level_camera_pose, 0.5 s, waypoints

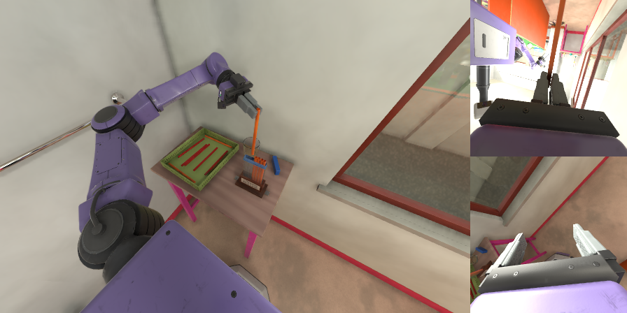R 535 364 -149, 38 81 44, 43 27 -86, 94. L 59 262 403, 61 29 -74, 77 0 63, 10. Base. Head 35 49. Camera 657, 0 75 66, 100 0 0
R634591213538581544543527414094 L515566351561529426577500563010 B500500500 E500500

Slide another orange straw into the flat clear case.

L515593351561528426577500563009
